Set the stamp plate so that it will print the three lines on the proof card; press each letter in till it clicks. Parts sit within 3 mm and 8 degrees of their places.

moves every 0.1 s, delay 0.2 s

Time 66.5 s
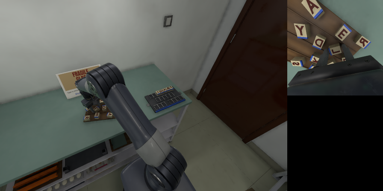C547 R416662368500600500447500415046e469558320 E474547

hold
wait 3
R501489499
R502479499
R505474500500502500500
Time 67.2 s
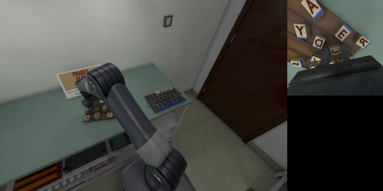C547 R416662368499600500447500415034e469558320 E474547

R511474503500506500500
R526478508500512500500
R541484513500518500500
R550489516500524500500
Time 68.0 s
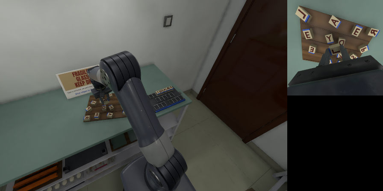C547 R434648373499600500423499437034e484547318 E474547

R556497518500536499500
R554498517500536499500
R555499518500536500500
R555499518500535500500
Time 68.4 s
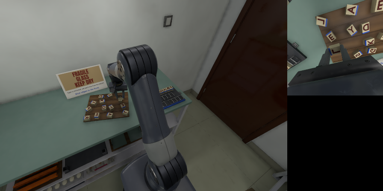C547 R459646382499600500402499483034e495543319 E474547

R556500518500536500500
R555501518500534499500
R556502519500533499500
R555503518500531500500
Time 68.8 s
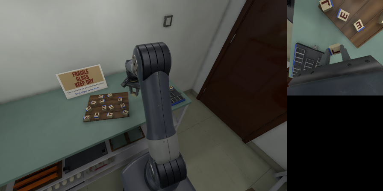C547 R482646390499600500407499537034e505542322 E474547

R553504517500528500500
R547507515500523499500
R537509512500517499500
R524510507501511500500
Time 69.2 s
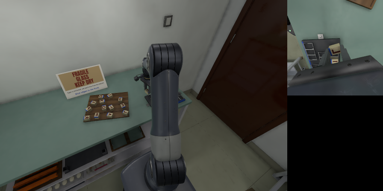C547 R509648399499600500439500579034e515545328 E474547

R513510504501507500500
R505507501
R501502500
hold
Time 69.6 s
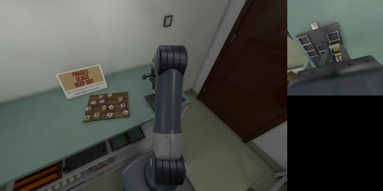C547 R520651402500600500455500589034e520548332 E474547

hold
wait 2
R499499499
hold
hold
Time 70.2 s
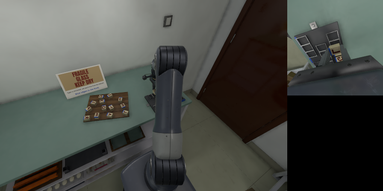C547 R520653403500600500456500590034e520548332 E474547

hold
R499503500
R498507500
R499510499
R500512499
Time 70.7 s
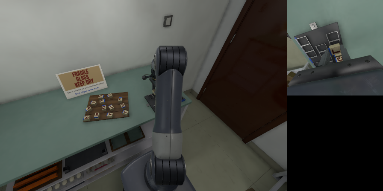C547 R520653403500600500456500590034e520548332 E474547

R500512499
R500510499
R500510499
R500512499
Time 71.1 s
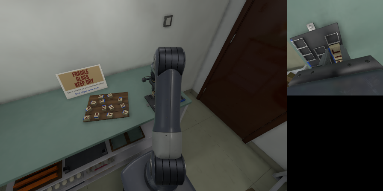C547 R520658403500600500456500590034e520550334 E474547

R500513498
R500518498
hold
R500519498
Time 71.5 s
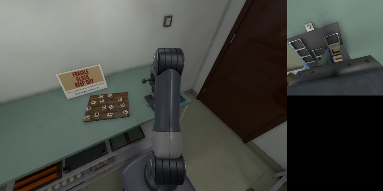C547 R520661403501600500456500590034e520552336 E474547

hold
hold
R500510498
R500502498
R500500498
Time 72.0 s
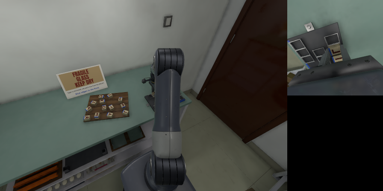C547 R520660404500600500456500590034e520552337 E474547

R500500498500501500512
hold
hold
R500499499500500500500
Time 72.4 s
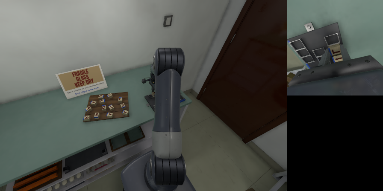C547 R520660402501600500457500590039e520551335 E474547

hold
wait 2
R500490499
R498481498
R488478493500501500500
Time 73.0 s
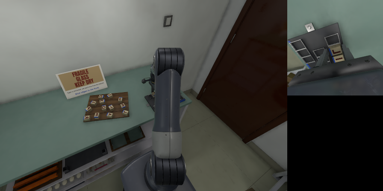C547 R520660402501600500457500590046e520551335 E474547

R476481487500502500500
R463485482500504500500
R456490478500505500500
R453493476500505500500
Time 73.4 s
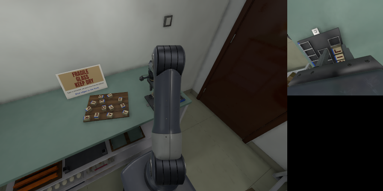C547 R514652400501600500458500591046e517547330 E474547

R453495476500505501500
R453497477500506501500
R453498477500506501500
R451498476500506501500
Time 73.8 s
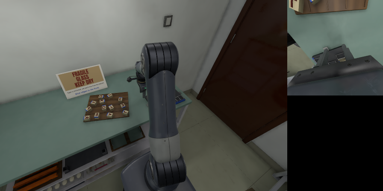C547 R494649390501600500465500594046e509542323 E474547

R452498476500507500500
R453499476500507500500
R453499476499506501500
R452499476499506501500
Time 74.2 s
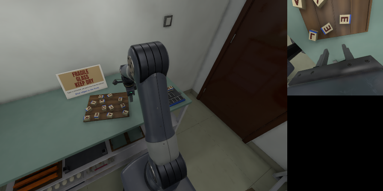C547 R473648380501600501475500597046e500540317 E474547

R452500476500507501500
R453501476500506501500
R453502476500506501500
R452503476500506501500
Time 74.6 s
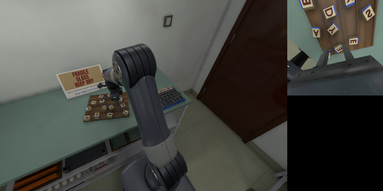C547 R452648370501600500484500599046e492541314 E474547

R454504477500505500500
R458506479500504500500
R465509482500503501500
R477511488500502501500
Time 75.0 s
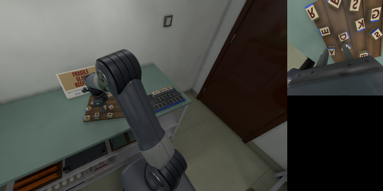C547 R432650360501600500493500600046e481544311 E474547

R488511493500502501500
R496507497
hold
hold
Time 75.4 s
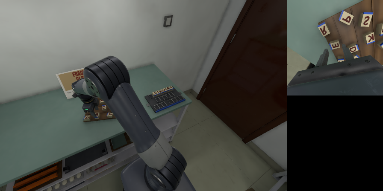C547 R421654354500600501497499600046e474548311 E474547

hold
R501499500
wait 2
R502499501
hold
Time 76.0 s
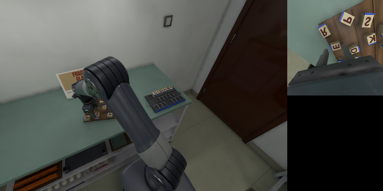C547 R420655354500600501497499600046e474548311 E474547

hold
hold
R501504499499500500500
R501509500
R501513500
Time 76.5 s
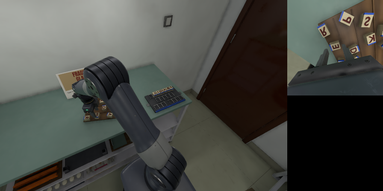C547 R420655354500600500497500600046e474548311 E474547

R501513500
R501510499
R501505499
R501502500
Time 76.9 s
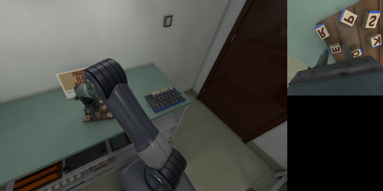C547 R420661355500600500497500600046e472550313 E474547

hold
hold
R501499499500500500478
hold
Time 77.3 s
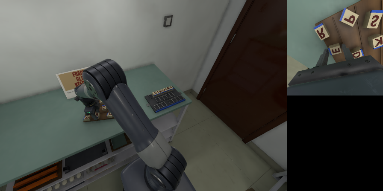C547 R420662355500600500497500600046e472551313 E474547

hold
hold
hold
hold
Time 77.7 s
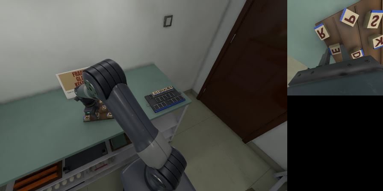C547 R420662354500600500497500600034e472551313 E474547

R501489500
R502479500
R505473501500499500500
R511473505
R525478512500498500500
R538484518500496500500
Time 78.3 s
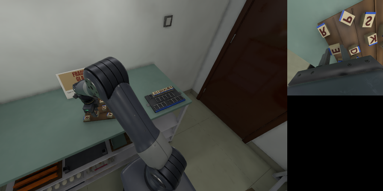C547 R421655355500600500496500600034e474548311 E474547

R545490521500495500500
R548493522500494500500
R549495523500494500500
R548497523500494499500
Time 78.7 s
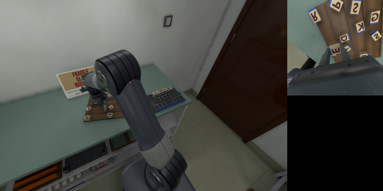C547 R432648360500600500492500600034e484543311 E474547

R548498523501493499500
R548498522501493500500
R549498523500493500500
R548498523500493499500
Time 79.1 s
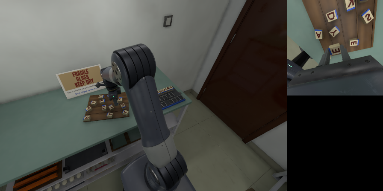C547 R453646370500600499483501599034e493540314 E474547

R548499523500493499500
R549500522500493500500
R549501522501494500500
R547501522501494499500
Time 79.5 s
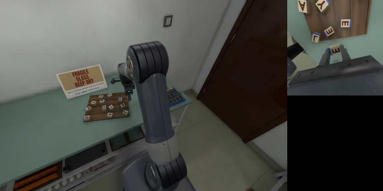C547 R473646380500600500472500596034e502540317 E474547

R547503523500494499500
R547505523500495500500
R543507520501495500500
R536508516501496500500
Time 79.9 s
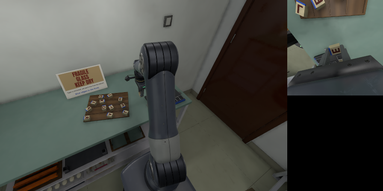C547 R496647391500600499462500593034e510542323 E474547

R524511511
R513511506500499499500
R505507502500499499500
hold
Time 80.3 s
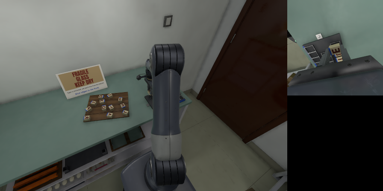C547 R512651399499600500457500590034e516546329 E474547

hold
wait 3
R500499498
hold
hold
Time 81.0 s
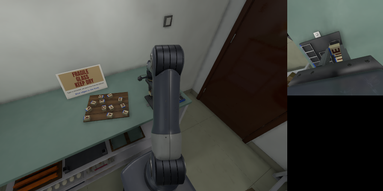C547 R513653399500600500457500590034e517547330 E474547

R500500499
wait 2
R500503499
R500506500
R500510500
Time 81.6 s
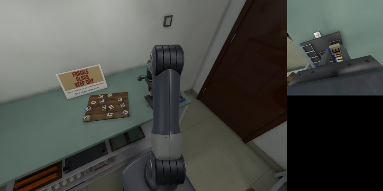C547 R513653399500600500457500590034e517547330 E474547

R500512499
R500512499
R500509500
R500510499
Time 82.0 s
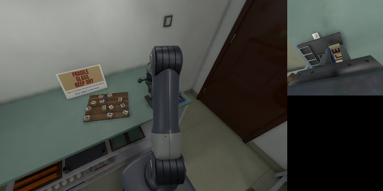C547 R513658399500600500457500590034e517548332 E474547

R501512498
R500514498500500501500
R500518498
R500519498
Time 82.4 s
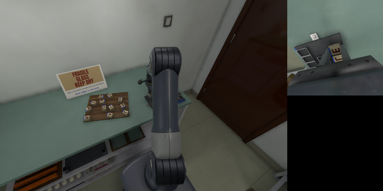C547 R513660400500600500457500590034e516550334 E474547

hold
hold
R500510498
R500502498
R500500498
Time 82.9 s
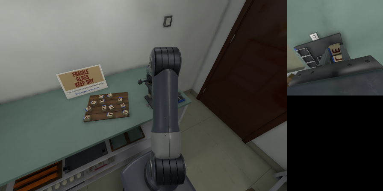C547 R513660400500600500457500590034e516550335 E474547

R500500498500500500512
hold
hold
hold
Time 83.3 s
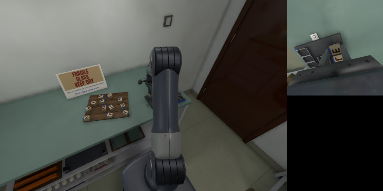C547 R513660399500600499457501590036e516550333 E474547

hold
hold
R500490499
R498481499500499500500
R486478498500496500500
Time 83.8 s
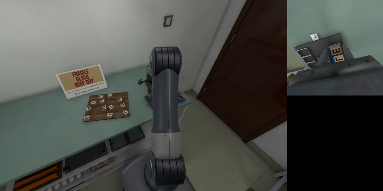C547 R513660399500600499457501590046e517550333 E474547

R472480498500492500500
R459485498500489500500
R451490498500486500500
R448494498500484500500
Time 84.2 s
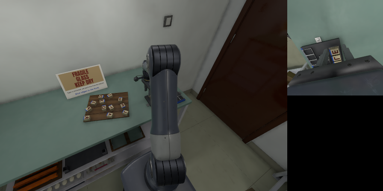C547 R504651399500600500449500586046e514546330 E474547

R448496497500483500500
R449497498500482501500
R450498498500482501500
R451499498500482500500
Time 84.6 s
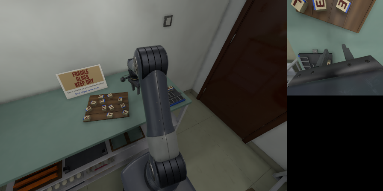C547 R482649398501600500430501571046e504547329 E474547

R451499497500482500500
R452499497500482501500
R451500498500482501500
R450500498500482501500
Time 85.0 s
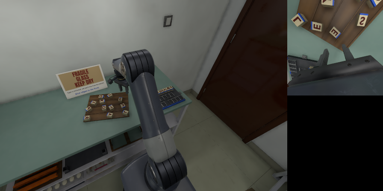C547 R460648397501600500413501549046e494551330 E474547

R449501497500482500500
R448502497501483500500
R448505498501484501500
R454507498500486501500
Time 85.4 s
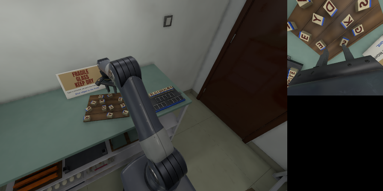C547 R438649397501600500403501524046e483558331 E474547

R461509498500489501500
R473511498500493501500
R486511499500496500500
R496506500500498500500
